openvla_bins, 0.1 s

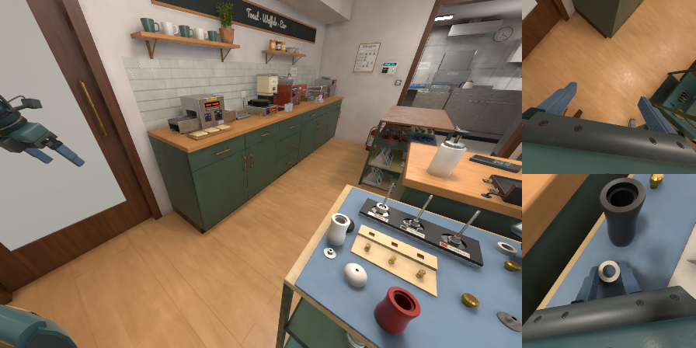R 771 233 464, 65 65 40, 4 50 -87, 36. L -590 -41 515, 8 60 80, 98 8 -16, 110. Base. Camera 1311, 0 -86 -51

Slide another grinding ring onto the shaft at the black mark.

128 128 128 128 128 128 1 128 128 128 128 128 128 255 128 128 128
